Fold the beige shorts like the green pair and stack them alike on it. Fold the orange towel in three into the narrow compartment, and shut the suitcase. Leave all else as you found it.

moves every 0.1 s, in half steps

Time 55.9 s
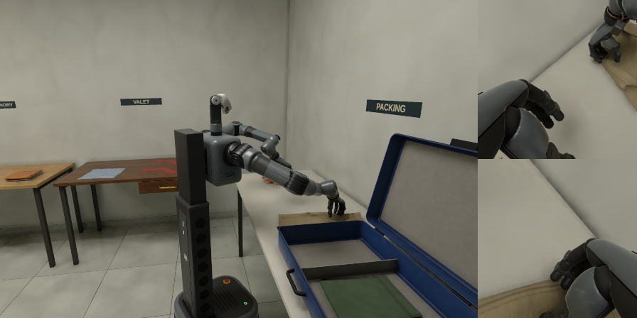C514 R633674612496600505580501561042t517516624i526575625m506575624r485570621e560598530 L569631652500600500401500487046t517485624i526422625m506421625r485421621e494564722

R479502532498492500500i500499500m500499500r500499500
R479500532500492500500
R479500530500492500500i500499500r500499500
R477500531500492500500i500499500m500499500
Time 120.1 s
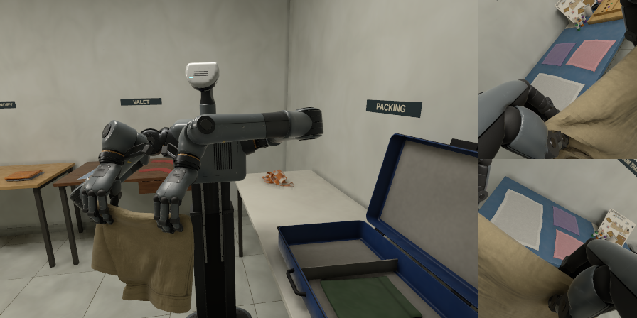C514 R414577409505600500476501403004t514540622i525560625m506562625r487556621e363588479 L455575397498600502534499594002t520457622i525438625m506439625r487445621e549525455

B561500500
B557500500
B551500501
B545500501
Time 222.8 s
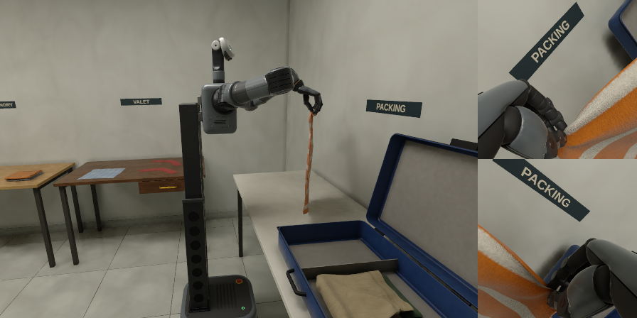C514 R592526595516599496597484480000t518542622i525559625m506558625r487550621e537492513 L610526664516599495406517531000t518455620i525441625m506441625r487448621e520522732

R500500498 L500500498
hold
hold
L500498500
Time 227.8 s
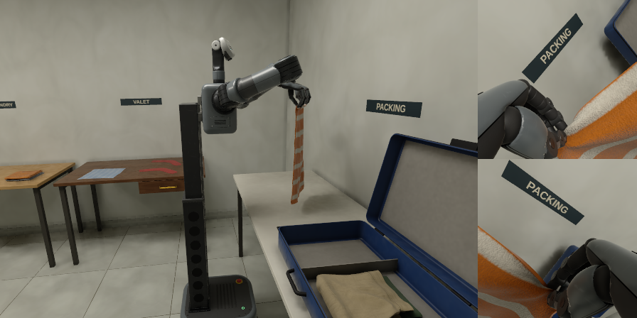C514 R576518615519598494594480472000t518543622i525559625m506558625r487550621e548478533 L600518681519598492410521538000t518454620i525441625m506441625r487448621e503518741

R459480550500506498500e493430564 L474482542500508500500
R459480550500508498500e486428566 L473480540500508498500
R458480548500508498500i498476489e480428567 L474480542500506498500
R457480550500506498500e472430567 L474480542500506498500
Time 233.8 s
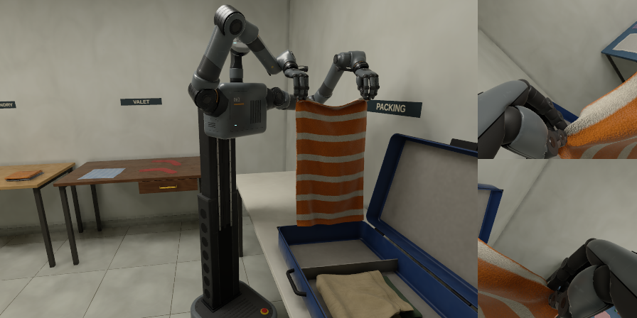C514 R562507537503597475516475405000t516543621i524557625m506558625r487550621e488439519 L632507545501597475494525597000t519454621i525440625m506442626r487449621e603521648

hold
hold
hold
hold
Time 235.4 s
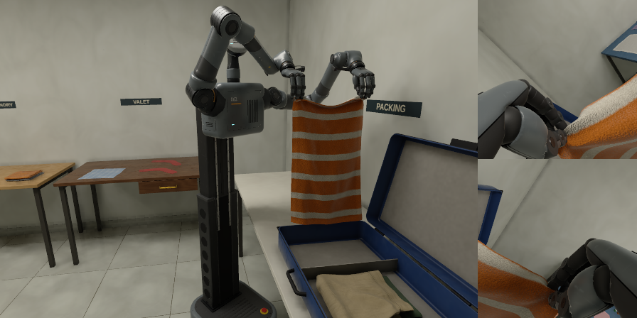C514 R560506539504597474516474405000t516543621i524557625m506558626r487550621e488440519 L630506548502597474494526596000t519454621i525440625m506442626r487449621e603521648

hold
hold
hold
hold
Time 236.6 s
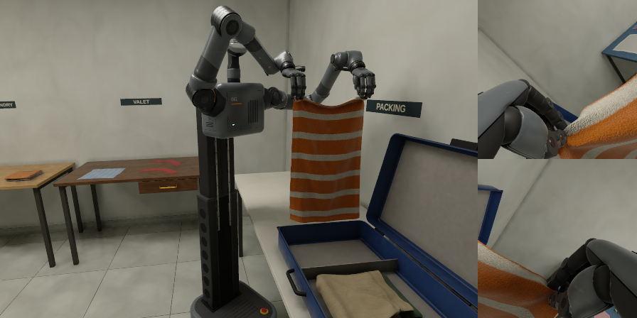C514 R561506539504597474516474405000t516543621i524557625m506558626r487550621e488440519 L631506547502597474494526596000t519454621i525440625m506442626r487449621e603521648

hold
hold
hold
hold
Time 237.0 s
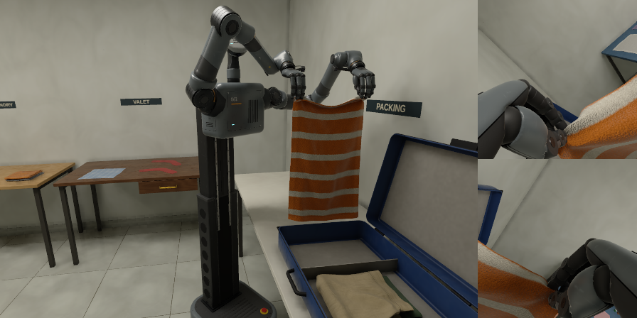C514 R560506539504597474516474405000t516543621i524557625m506558626r487550621e488440519 L631506547502597474494526596000t519454621i525440625m506442626r487449621e603521648

hold
hold
hold
hold
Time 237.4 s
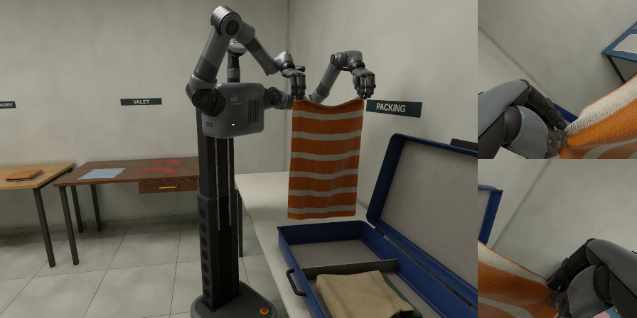C514 R560506539504597474516474405000t516543621i524557625m506558626r487550621e488440519 L631506547502597474494526596000t519454621i525440625m506442626r487449621e603521648

hold
hold
hold
hold
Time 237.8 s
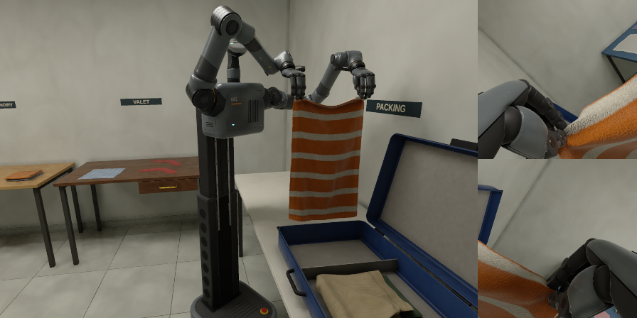C514 R561506539504597474516474405000t516543621i524557625m506558626r487550621e488440519 L631506547502597474494526596000t519454621i525440625m506442626r487449621e603521648

hold
hold
hold
hold
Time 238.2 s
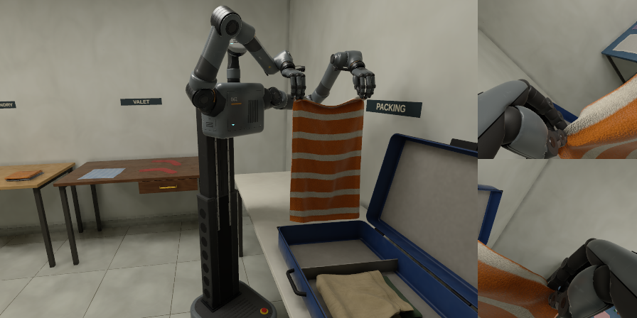C514 R560506539504597474516474405000t516543621i524557625m506558626r487550621e488440519 L631506547502597474494526596000t519454621i525440625m506442626r487449621e603521648

hold
hold
hold
hold
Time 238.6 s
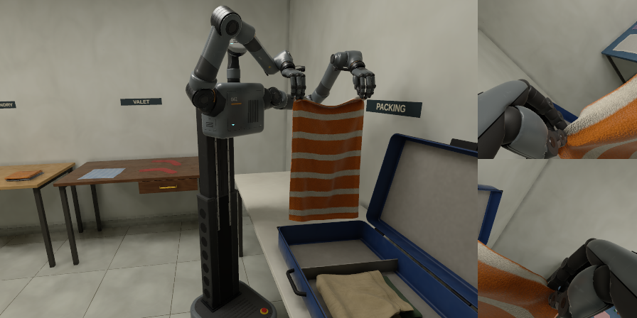C514 R560506539504597474516474405000t516543621i524557625m506558626r487550621e488440519 L631506547502597474494526596000t519454621i525440625m506442626r487449621e603521648

hold
hold
hold
hold
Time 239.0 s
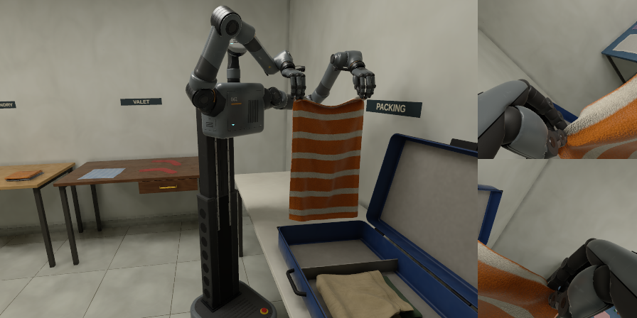C514 R560506539504597474516474405000t516543621i524557625m506558626r487550621e488440519 L631506547502597474494526596000t519454621i525440625m506442626r487449621e603521648

hold
hold
hold
hold
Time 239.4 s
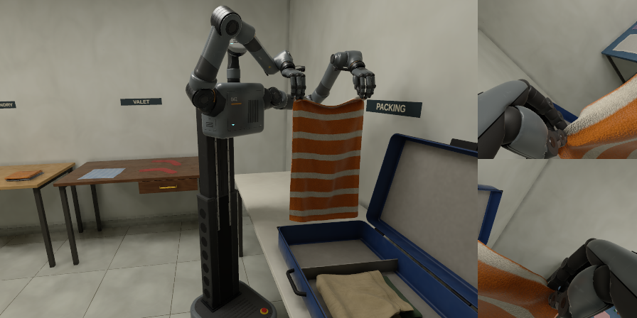C514 R560506539504597474516474405000t516543621i524557625m506558626r487550621e488440519 L631506547502597474494526596000t519454621i525440625m506442626r487449621e603521648

hold
hold
hold
hold
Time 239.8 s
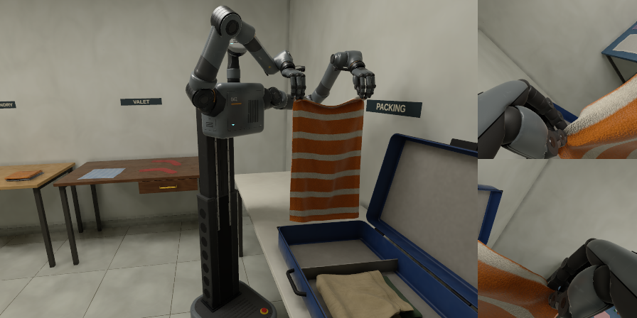C514 R560506539504597474516474405000t516543621i524557625m506558626r487550621e488440519 L631506547502597474494526596000t519454621i525440625m506442626r487449621e603521648

hold
hold
hold
hold
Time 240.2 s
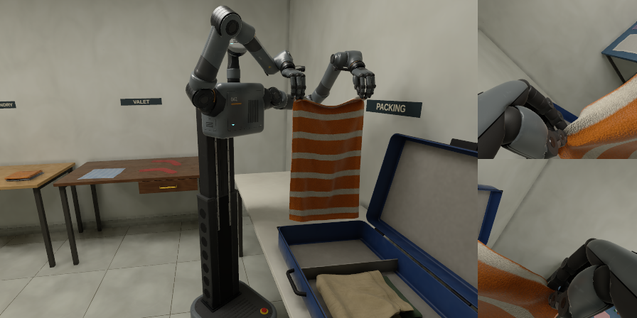C514 R560506539504597474516474405000t516543621i524557625m506558626r487550621e488440519 L631506547502597474494526596000t519454621i525440625m506442626r487449621e603521648

hold
hold
hold
R496500499 L497500497
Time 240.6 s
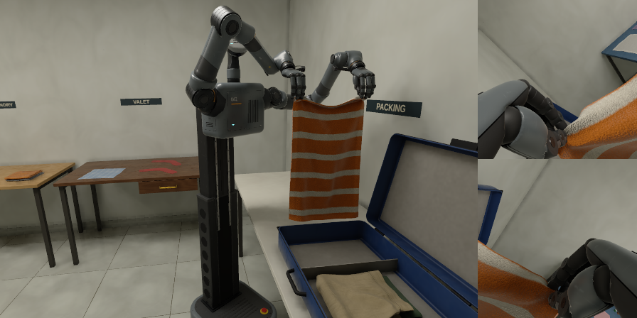C514 R560506539504597474516474405000t516543621i524557625m506558626r487550621e488440519 L631506547502597474494526596000t519454621i525440625m506442626r487449621e603521648

R493500496502500500500 L494502493502500500500
R490500494504502499500 L489502490504502499500
R488502493504502499500 L489500488
R488502493504500499500 L489500490
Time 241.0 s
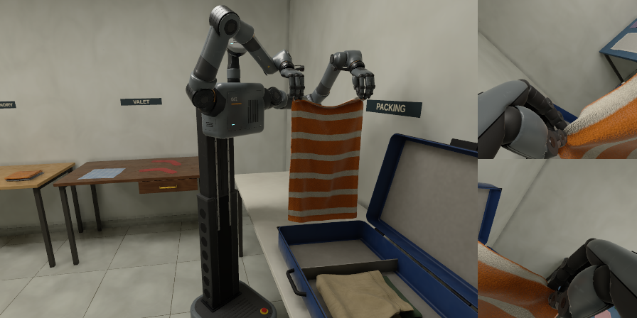C514 R559507538504597476515476404000t516543621i524557625m506558625r487550621e486440517 L629506546502597476495524597000t519454621i525440625m506442626r487449621e604519647

R490502494 L492502492502500501500
R495500497502500501500t506530484
hold
hold
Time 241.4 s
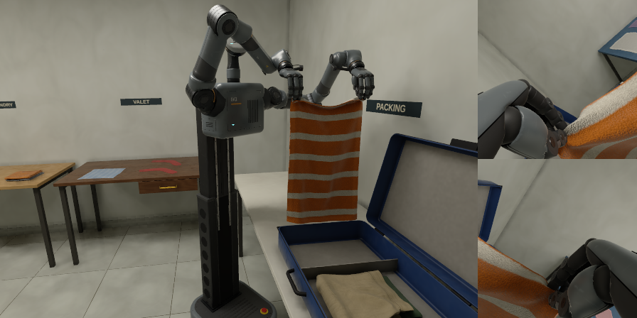C514 R557507537504597478516477404000t516543621i524557625m506558626r487550621e485440516 L628506544501597477494523597000t519454621i525440625m506442626r487449621e604518647

Rr500499500
hold
L498500499
L497500497
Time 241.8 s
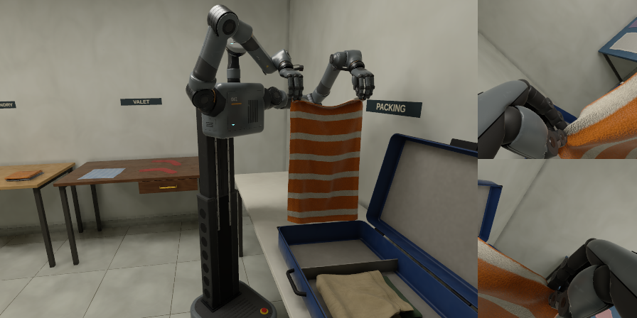C514 R558507537504597478516477404000t516543622i524557625m506558626r487549621e485440516 L628507545501597477494523597000t519454621i525440625m506442626r487449621e604518647

hold
hold
hold
R500502500 L500502500
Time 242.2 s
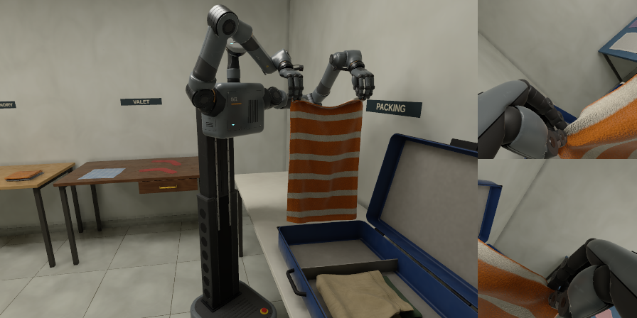C514 R558507537504597478515477404000t516543622i524557625m506558626r487549621e485440516 L628507544501597477494523597000t519454621i525440625m506442626r487449621e604518647

R500514500e499514502 L500514500e500514500
R500530500e499532502 L500530500e500532500
R498544500e500544500 L500544500e500544500
R500552498e504546499 L500552500e499550502
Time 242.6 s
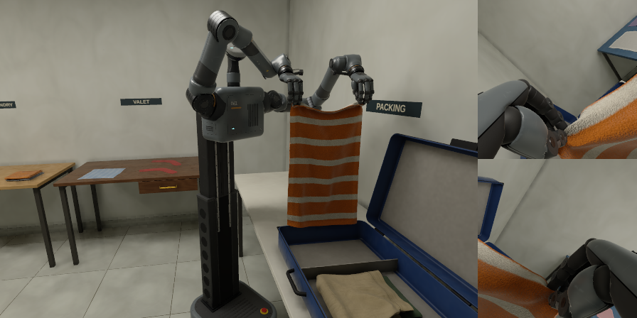C514 R558513537504597478515477404000t516543622i524557625m506558626r487549621e485445516 L628513544501597477494523597000t519454621i525440625m506442626r487449621e604524647

R500550498e504544499 L500550500e499548502
R500542500e502540500 L500542500e500542500
R498536500e500538502 L498538500e500538500
R498538500e500540500 L498538500e500538500
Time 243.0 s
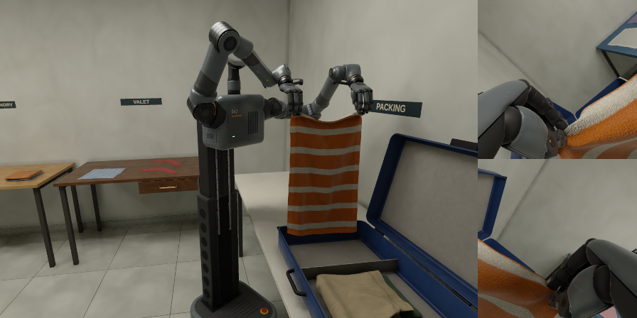C514 R558523537504597478515477404000t516543622i524557625m506558626r487549621e486454516 L628523544501597477494523597000t519454621i525440625m506442626r487449621e604534647

R498532500e498540500 L498532500e501536498
R500522500e494534501 L500522500e503528497
Re496516501
hold
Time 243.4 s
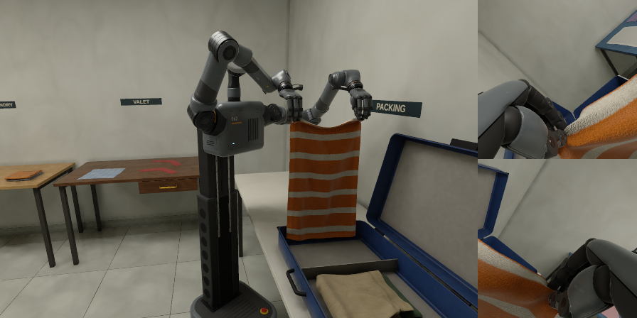C514 R558528537504597478516477404000t516543622i524557625m506558626r487549621e485461516 L628528544501597477494523597000t519454621i525440625m506442626r487449621e604539647

R498498500
hold
hold
hold
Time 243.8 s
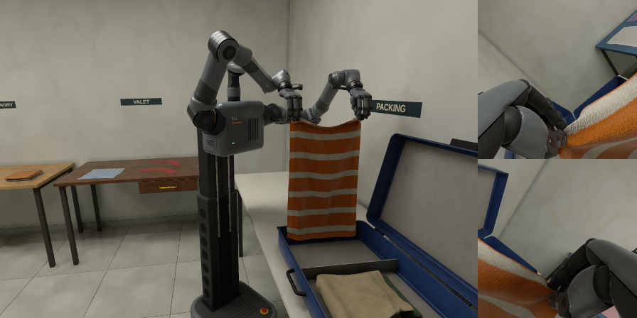C514 R558528537504597478515477404000t516543622i524557625m506558626r487549621e485461516 L628528544501597477494523597000t519454621i525440625m506442626r487449621e604539647

hold
hold
hold
L498498500
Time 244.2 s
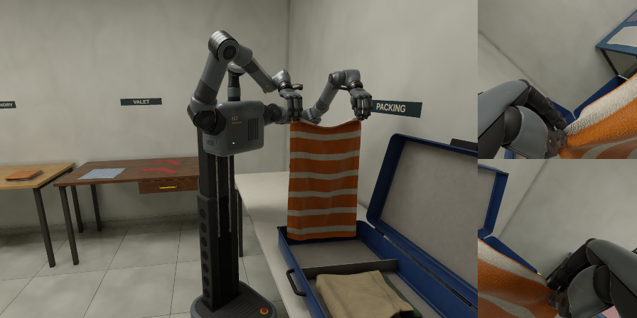C514 R558528537504597478515477404000t516543622i524557625m506558626r487549621e485461516 L628528544501597477494523597000t519454621i525440625m506442626r487449621e604539647

hold
hold
hold
hold
hold
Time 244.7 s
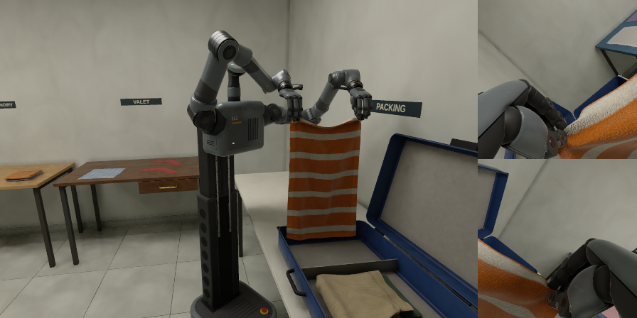C514 R558528537504597478515477404000t516543622i524557625m506558626r487549621e485461516 L628527544501597477494523597000t519454621i525440625m506442626r487449621e604539647

hold
hold
hold
hold
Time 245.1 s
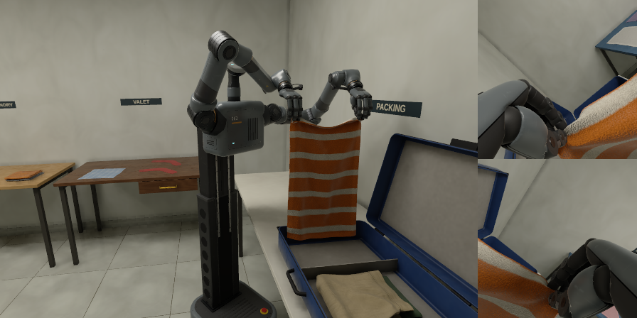C514 R558528537504597478515477404000t516543622i524557625m506558626r487549621e485461516 L628527544501597477494523597000t519454621i525440625m506442626r487449621e604539647

hold
hold
hold
hold
hold
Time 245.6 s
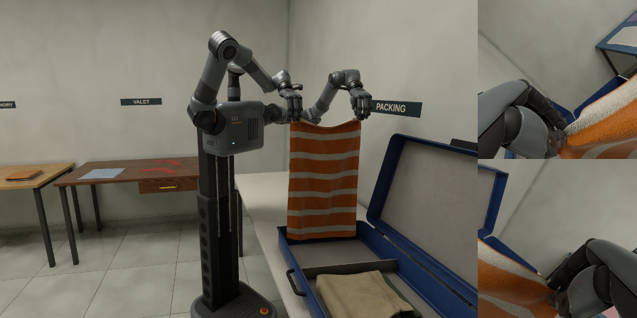C514 R558528537504597478515477404000t516543622i524557625m506558626r487549621e485461516 L628528544501597477494523597000t519454621i525440625m506442626r487449621e604539647

hold
hold
R504502499 L503502497502502500500
R509506496 L509506494504502499500
R509508487502500501500 L508508490504500499500
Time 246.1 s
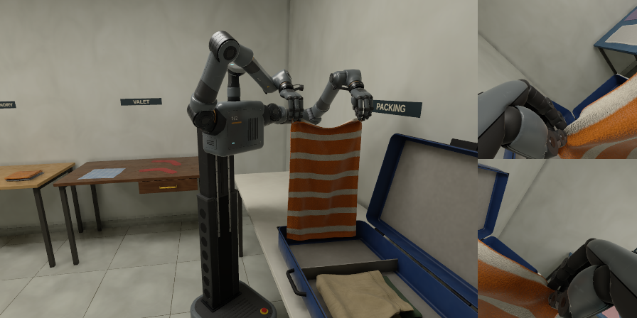C514 R559529536504597478516478404000t516543622i524557625m506558626r487549621e486461516 L629528544502598479495521598000t519454621i525440625m506442626r487449621e605538646

R505510480 L504510484504500499500
R502512475504500501500 L502512477
R499514473 L501512471502500500500
R501516471502500501500 L500516469502500500500
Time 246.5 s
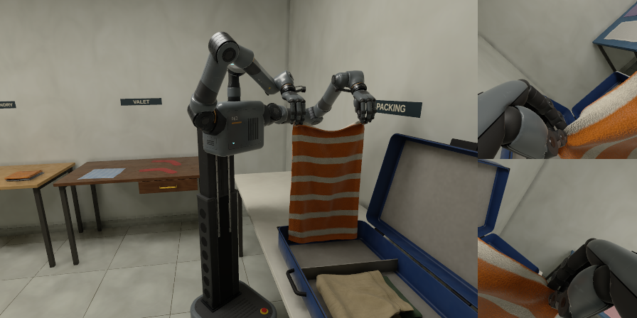C514 R560531531503598480516480403000t516543622i524557625m506558626r487549621e485463512 L630531538502598481495519598000t519454621i525440625m506442626r487449621e606537644

R502520468502500501500 L502520468504500499500
R504524466502500501500 L504524468
R504526468502500501500 L504526468502500500500
R504530468504500501500 L504530468
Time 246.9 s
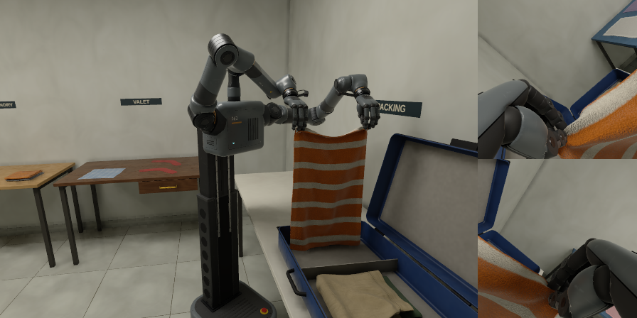C514 R560537524501598482516482403000t516543622i524557625m506558626r487549621e485465507 L631537531502599483495517598000t519454621i525440625m506442626r487449621e608537639

R502532467 L504532468501500498500
R502536467502500501500 L502536467503500497500
R502538467502500501500 L502536467504500499500
R503540464502500501500 L504540466
